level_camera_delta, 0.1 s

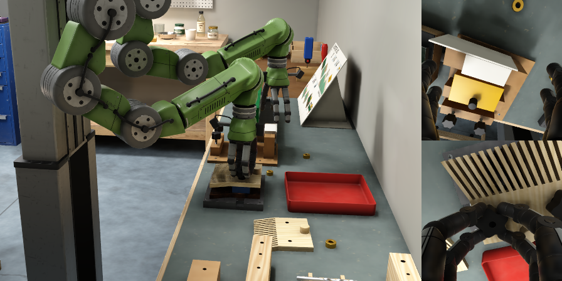R 88 533 1326, 0 100 0, 31 0 95, 10, tips 19 -12 146, 18 14 145, -18 14 145, -18 -13 145. L 211 476 1689, 0 100 0, 20 0 -98, 126, tips 18 74 147, 18 -74 147, -18 -74 147, -18 74 147. Base. Camera 620, 0 32 95, 100 -1 0

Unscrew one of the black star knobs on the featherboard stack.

R500500501500444499490t500508497i500489496m500488496r500512496 L500500500 B500500500
